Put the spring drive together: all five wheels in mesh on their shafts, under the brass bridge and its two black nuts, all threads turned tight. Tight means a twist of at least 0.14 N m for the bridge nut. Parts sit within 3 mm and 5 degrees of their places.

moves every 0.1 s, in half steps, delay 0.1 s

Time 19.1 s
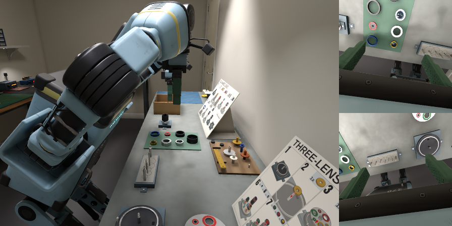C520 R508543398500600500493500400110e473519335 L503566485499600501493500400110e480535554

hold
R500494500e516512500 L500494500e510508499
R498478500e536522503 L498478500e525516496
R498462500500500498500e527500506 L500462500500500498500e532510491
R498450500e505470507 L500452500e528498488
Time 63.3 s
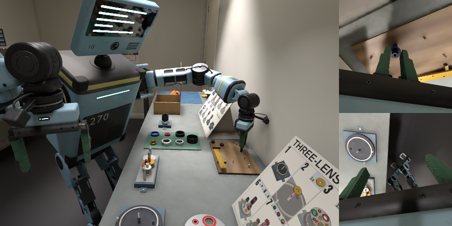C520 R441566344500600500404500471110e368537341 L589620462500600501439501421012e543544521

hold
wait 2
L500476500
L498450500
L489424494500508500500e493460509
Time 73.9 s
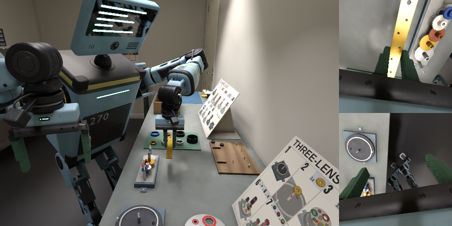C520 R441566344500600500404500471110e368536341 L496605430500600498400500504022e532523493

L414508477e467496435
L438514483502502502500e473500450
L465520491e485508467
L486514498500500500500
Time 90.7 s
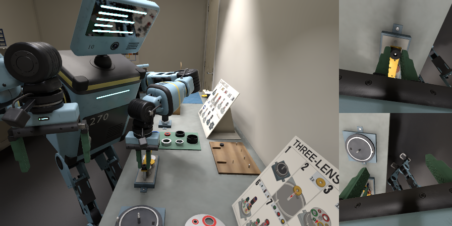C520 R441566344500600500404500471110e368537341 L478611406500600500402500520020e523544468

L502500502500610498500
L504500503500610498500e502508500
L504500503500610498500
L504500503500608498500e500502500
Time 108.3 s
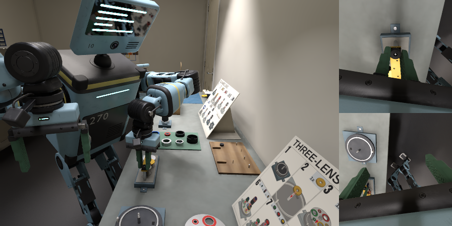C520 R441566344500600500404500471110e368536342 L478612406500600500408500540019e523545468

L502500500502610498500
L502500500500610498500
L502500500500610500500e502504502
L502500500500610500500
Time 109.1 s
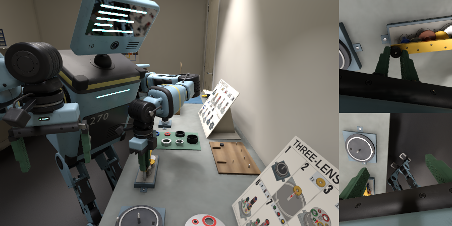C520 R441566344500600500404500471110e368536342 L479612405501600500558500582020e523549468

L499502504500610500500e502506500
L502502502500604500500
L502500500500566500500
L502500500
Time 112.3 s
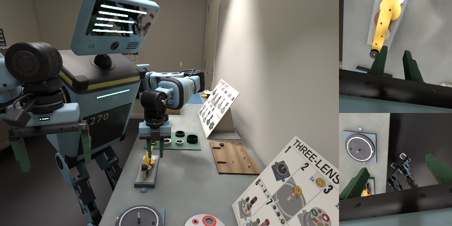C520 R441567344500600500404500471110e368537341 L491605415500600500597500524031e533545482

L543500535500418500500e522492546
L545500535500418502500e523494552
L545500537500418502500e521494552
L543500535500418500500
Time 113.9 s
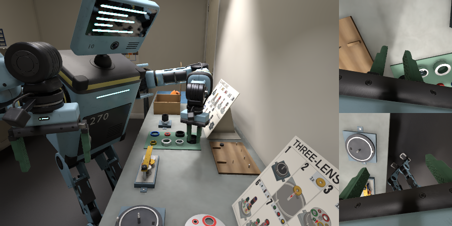C520 R441566344500600500404500471110e368536342 L530605446501600499407501537031e543542524

L545500535500420502500e498500540
L543500535500420500500e497498536
L543500537500418500500
L545500535500418500500
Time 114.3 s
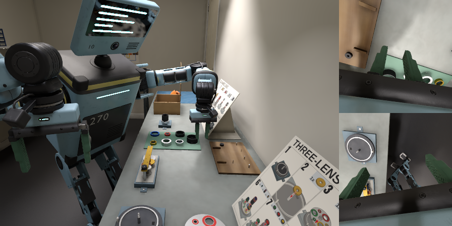C520 R441566344500600500404500471110e368536341 L539605453500600500401500484031e542542531

L543504537500418500500
L543500535500418500500e495500532
L545498535500418500500e494498529
L543500535500418500500e494500527
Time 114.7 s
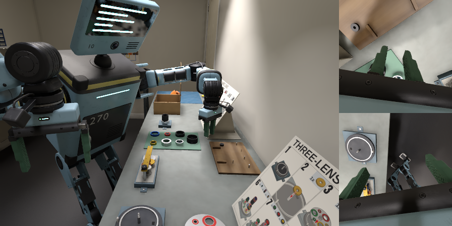C520 R441567344500600500404500471110e368537341 L550605462500600500436500423031e541543540

L543500535498418500500e495500523
L543512537500418502500e495506523
L543510535500418500500e495506521
L542516532500418500500e495506519
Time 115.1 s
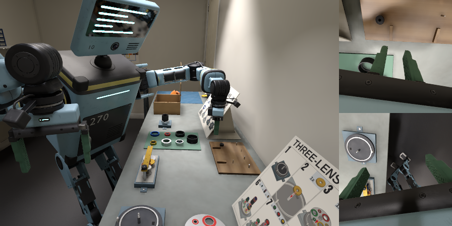C520 R441567344500600500404500471110e368537341 L559606469500600500486500401031e540544544

L538530532500420500500e498514514
L533534525498420500500e499512510
L525542520500418500500
L518546513500426500500
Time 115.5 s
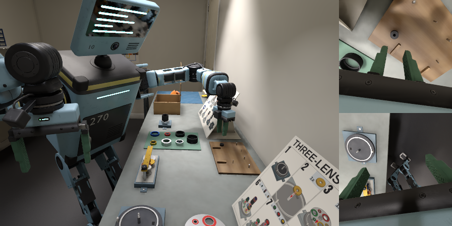C520 R441566344500600500404500471110e368536342 L568612476500600500553500415031e540546547

L509550507500444500500
L504536503498466500500
L500516500500484500500
hold
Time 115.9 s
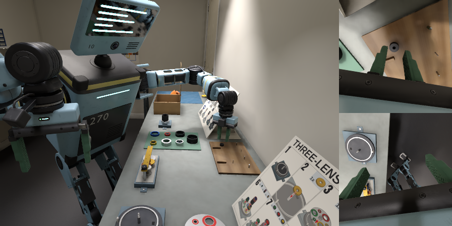C520 R441566344500600500404500471110e368536341 L570621477500600500580500440031e540550547

hold
L500500500
L498508502
L496520501500502500500
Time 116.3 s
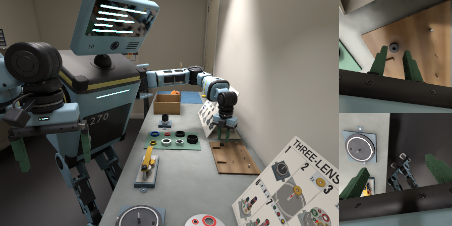C520 R441566344500600500404500471110e368536341 L570621477500600500581500441031e540549547

L496528501
L498528500
L500520500
L500510500
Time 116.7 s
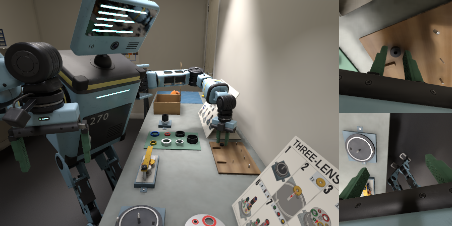C520 R441566344500600500404500471110e368536341 L569627477500600500580500440031e540552547

hold
hold
L500498500500500498469
hold
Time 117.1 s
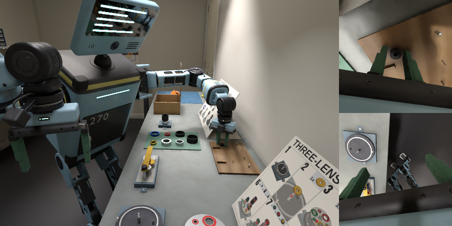C520 R441566344500600500404500471110e368536341 L569628477500600500580500440030e540552547

hold
hold
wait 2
L500478500e497484506
L498454500500502502500e497478506
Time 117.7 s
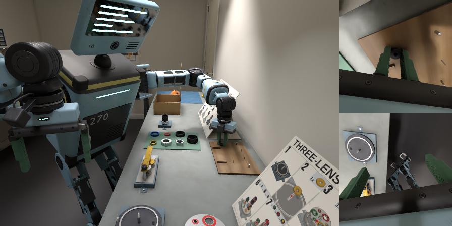C520 R441566344500600500404500471110e368536341 L569627477501600500580500440020e540551547

L488430496500508502500e494472511
L475420492500516500500
L452422483500520500500
L431438476500522500500
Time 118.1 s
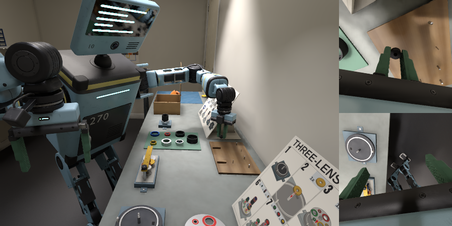C520 R441566344500600500404500471110e368536342 L565612476501600500575499434020e539545549

L418460470500522500500
L408480466500522500500e504480484
L404492466502522502500
L404498466500520502500
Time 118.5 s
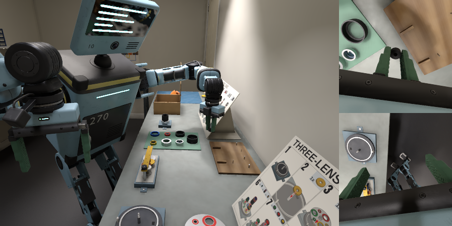C520 R441566344500600500404500471110e368536341 L546604470501600500563499422020e539541546

L404500466500520502500
L404500466500522500500
L402502465500522500500e510486445
L402500465500520502500e507484436
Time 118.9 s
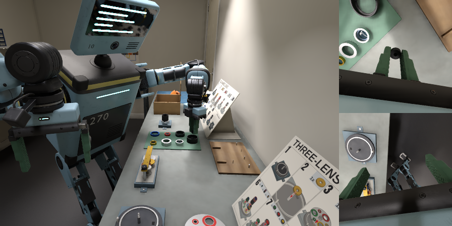C520 R441566344500600500404500471110e368536342 L524604462501600500549500413020e541539536

L404500466500520502500e503484428
L404502466500522502500e501486421
L404500466500522500500
L404500466500522500500
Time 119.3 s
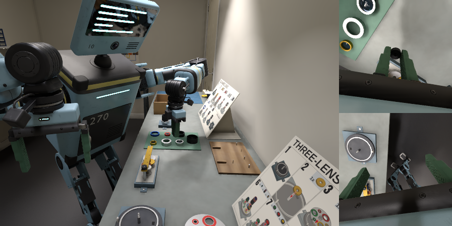C520 R441567344500600500404500471110e368537341 L503604455501600500534500406020e541535518

L406504466500520502500
L414506469500518502500
L437514477500514500500
L462520486500510500500
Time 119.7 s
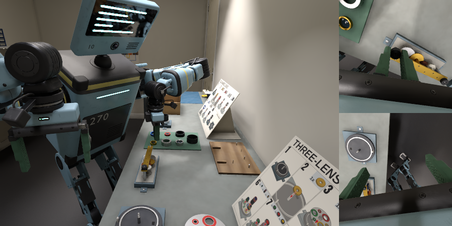C520 R441566344500600500404500471110e368537341 L483605448501600501520500402020e538535499

L483514493
hold
hold
hold
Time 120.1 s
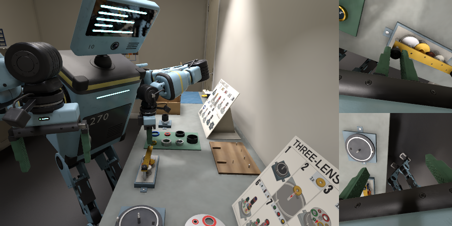C520 R441566344500600500404500471110e368537341 L480608447501600501517500402020e537536496

L504504499
L507508495500498502500e501498504
L505512497e502504502
L502512498e500506498
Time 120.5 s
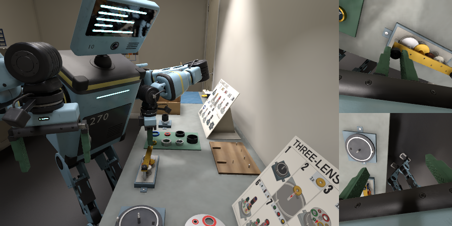C520 R441566344500600500404500471110e368537341 L480609447500600500518500402020e537536496

L500514500
L500514500500508500500
L500508500500546500500
L500504500500588500500
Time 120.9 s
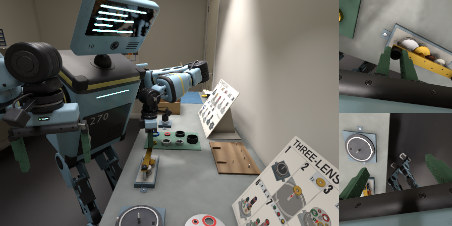C520 R441566344500600500404500471110e368536341 L481611446500600500511500401019e538538496

L500504502500608498500e500506498
L500504502500610498500
L500504502500610500500
L500504502500612500500e500504500
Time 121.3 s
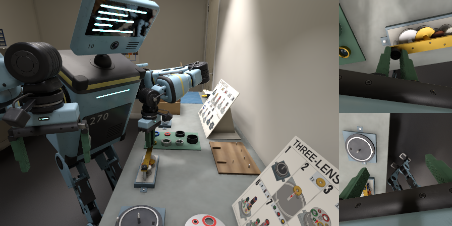C520 R441566344500600500404500471110e368536342 L481611446500600500446500416019e538539496

L500504502500612498500
L499504504500612498500
L501504504500610498500
L501504504502610498500
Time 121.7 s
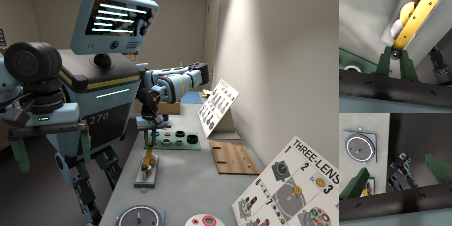C520 R441566344500600500404500471110e368536342 L480611446500600500401500484019e538540496

L501504504502612498500e500504498
L501504504500612498500
L503504505500612498500
L503504505500610498500e502502502
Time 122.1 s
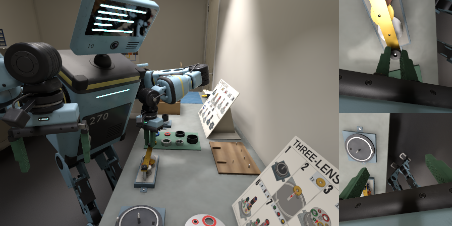C520 R441567344500600500404500471110e368536342 L480611446499600500422500563019e538542496

L504504503500610498500
L504504503500612498500
L504504503500612498500e500504500
L504504503501610496500
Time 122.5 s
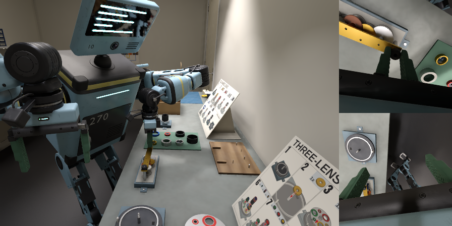C520 R441566344500600500404500471110e368537341 L480611446499600500495500600019e539543496

L504504501498610498500
L504504501500612498500e504502503
L504504501500612498500
L504504501500610498500
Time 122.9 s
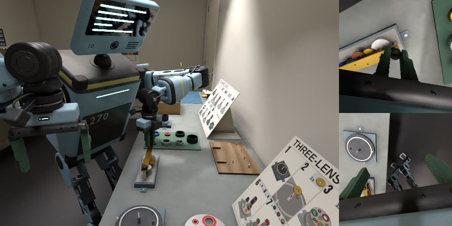C520 R441567344500600500404500471110e368536342 L480611446499600500578500563019e539543496

L504504501498610498500e503504505
L504504501498612498500
L502504500500612498500
L502504500500604498500e502504500
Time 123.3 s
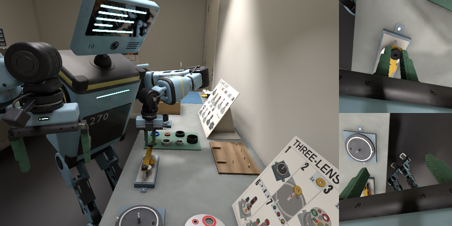C520 R441566344500600500404500471110e368536341 L480611447500600500599500485019e539545497

L502504500500564500500
L502504500500524500500
hold
hold
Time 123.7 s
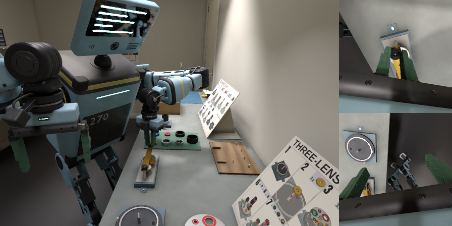C520 R441566344500600500404500471110e368537341 L480611447500600500586500448019e539545497

L500502500500452500510
L500500500500406500508e498492498
L500498500500392500500
L500498500500392500500
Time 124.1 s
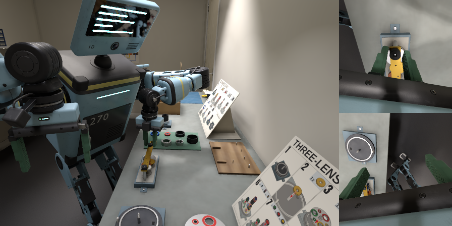C520 R441566344500600500404500471110e368537341 L481611446500600500600500490027e539544496

L500500500500390502500e500496502
L500500500500390502500
L500500500502390500500
L500500500502390500500e497494495
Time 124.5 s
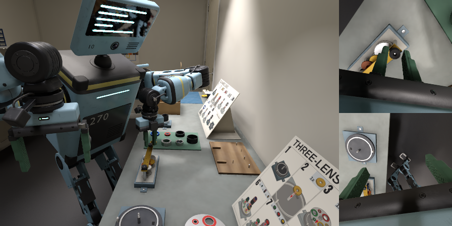C520 R441566344500600500404500471110e368536341 L481611446500600500581501559027e539543497

L500500500500390500500
L500500500500390500500e502492502
L500502500500390502500
L500500498500390500500
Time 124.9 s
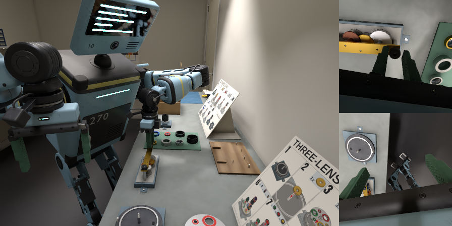C520 R441567344500600500404500471110e368537341 L481611447500600500499500600027e539542496

L500498500500390500500e498490500
L500500500500390500500
L500500500500390500500
L500502500500390502500e498492500
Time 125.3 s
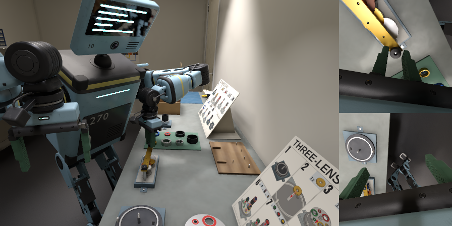C520 R441566344500600500404500471110e368536342 L481611446500600500425500566027e538541496

L500500500500390502500
L500498500500390502500
L500500500500392500500
L500500500502392500500e497492495
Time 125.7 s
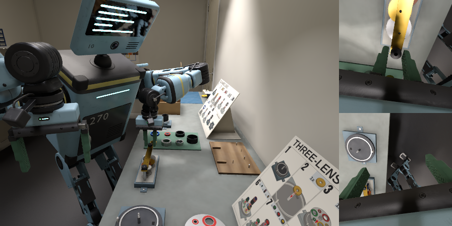C520 R441566344500600500404500471110e368536342 L481611446500600500400500499027e538540496

L500500500500390502500
L500500500500390502500
L500500502500390500500e496490497
L500500500500390500500
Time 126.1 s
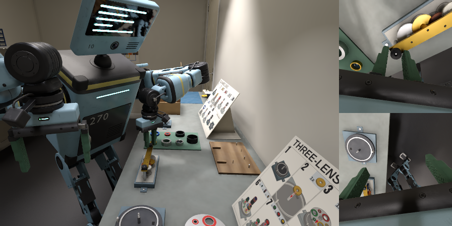C520 R441566344500600500404500471110e368536341 L481611446499600500433500426027e538539496

L500500500500390502500
L500500500500398502500e496490499
L500500500500436500500
L500500500500486500473
